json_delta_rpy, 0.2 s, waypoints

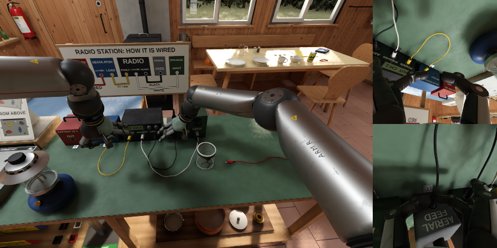R 730 0 42, 17 35 -92, -21 92 32, 7, tips 0 -16 129, 23 78 145, 0 9 130, -23 77 145. L 585 265 177, 29 19 -94, -54 84 0, 24, tips 0 22 129, 23 -103 129, 0 -20 130, -23 -100 131. Base. Camera 142 -7 614, 76 -7 -64, -9 -100 0

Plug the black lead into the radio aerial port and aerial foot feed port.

{"right": {"position": {"x": -0.8, "y": 1.4, "z": 0.7}, "rotation": {"roll": 0.0, "pitch": 0.0, "yaw": 0.5}, "grip": 0.05, "thumb": {"thumb_x": 0.0, "thumb_y": -0.9, "thumb_z": -0.1}, "index": {"index_x": 0.0, "index_y": -0.1, "index_z": 0.1}, "ring": {"ring_x": 0.0, "ring_y": 0.1, "ring_z": -0.1}}, "left": {"position": {"x": -0.1, "y": 0.2, "z": 0.0}, "thumb": {"thumb_x": 0.0, "thumb_y": 0.6, "thumb_z": -0.9}, "index": {"index_x": 0.0, "index_y": -0.1, "index_z": -0.1}, "middle": {"middle_x": 0.0, "middle_y": 0.1, "middle_z": 0.1}, "ring": {"ring_x": 0.0, "ring_y": -3.0, "ring_z": -3.0}}}
